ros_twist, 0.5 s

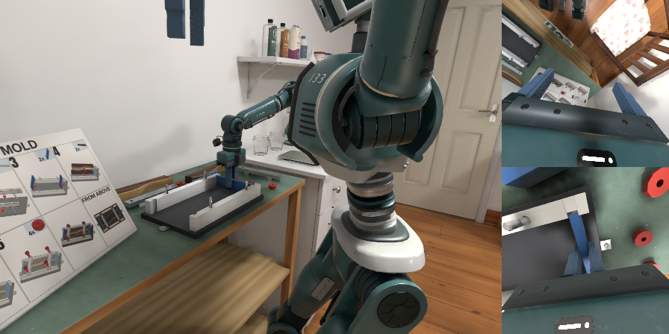R 326 -355 879, 0 0 -100, -51 -86 0, 14. L 332 252 1308, 0 0 -100, 0 100 0, 110. Base. Camera 223 721 1262, 3 -96 -28, -100 -4 4

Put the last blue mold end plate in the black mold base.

right_twist: {linear: {x: 0.003, y: -0.002, z: 0.028}, angular: {x: 0.00, y: 0.00, z: 0.04}}
right_gripper: {position: 0.024}
left_twist: {linear: {x: 0.000, y: 0.000, z: 0.000}, angular: {x: 0.00, y: 0.00, z: 0.00}}
left_gripper: {position: 0.110}
cmd_vel: {linear: {x: 0.000, y: 0.000}, angular: {z: 0.000}}
